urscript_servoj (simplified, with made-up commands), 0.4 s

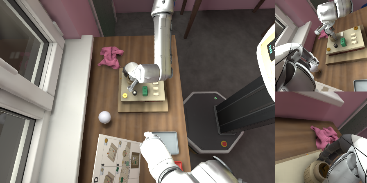R joints 78 30 -103 100 54 -91 149, 631 -94 91, -1 0 -100, 60 -80 0, 44, tips 14 21 134, 26 81 135, 7 81 135, -11 46 60. L joints 118 82 -135 130 104 -16 -10, 533 270 287, 0 0 -100, -50 86 0, 74, tips 9 10 133, 16 -112 134, 6 -47 80, -11 -43 71. Torso joints 798. Base. Camera 577 290 871, 2 -37 -93, -100 0 -3
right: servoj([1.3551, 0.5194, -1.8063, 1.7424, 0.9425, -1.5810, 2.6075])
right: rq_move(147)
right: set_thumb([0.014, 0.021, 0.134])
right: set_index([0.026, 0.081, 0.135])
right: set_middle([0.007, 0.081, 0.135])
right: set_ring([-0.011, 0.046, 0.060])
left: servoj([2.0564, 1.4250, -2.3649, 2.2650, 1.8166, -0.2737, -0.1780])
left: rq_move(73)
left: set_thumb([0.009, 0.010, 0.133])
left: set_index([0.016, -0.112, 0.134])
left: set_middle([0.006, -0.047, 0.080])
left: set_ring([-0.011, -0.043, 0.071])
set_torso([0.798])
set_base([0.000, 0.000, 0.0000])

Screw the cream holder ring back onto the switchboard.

right: servoj([1.3674, 0.5405, -1.8443, 1.7755, 0.8733, -1.5165, 2.5364])
right: rq_move(139)
right: set_thumb([0.014, 0.019, 0.134])
right: set_index([0.026, 0.083, 0.135])
right: set_middle([0.007, 0.083, 0.135])
left: servoj([2.0538, 1.4208, -2.3723, 2.2657, 1.8064, -0.2638, -0.1719])
left: set_ring([-0.011, -0.044, 0.071])
set_torso([0.801])
set_base([0.000, 0.000, 0.0001])
